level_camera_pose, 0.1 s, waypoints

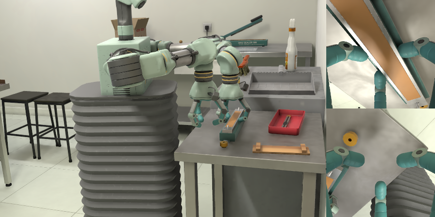R 118 400 1259, 0 100 0, -97 0 23, 48, tips 0 -32 133, 27 16 133, -28 16 133. L 234 452 1448, 1 100 0, 94 -1 -34, 41, tips 0 34 134, 22 -14 132, -22 -13 131. Base. Camera 483, -1 26 97, 100 5 0
R529600565500600500403500523048t500500500i500500500m500500500 L559613612501600500594499466041t500500500i500500500m500500500 B500500500

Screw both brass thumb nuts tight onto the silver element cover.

R533601565501600500406501467049m499500500 L559609612502600500594499466050t500505506i505498500m495498500
